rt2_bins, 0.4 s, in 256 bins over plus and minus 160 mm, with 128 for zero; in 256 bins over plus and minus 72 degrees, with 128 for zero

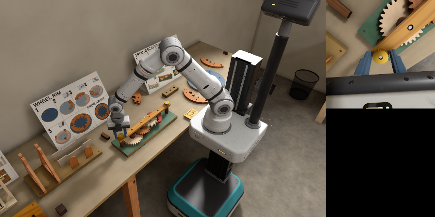R 454 -346 88, 0 0 -100, -77 64 0, 39. Base. Camera 989 429 1113, -56 -49 -67, -66 75 0

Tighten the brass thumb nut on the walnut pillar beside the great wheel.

0 128 128 128 128 128 212 165 128 128 128
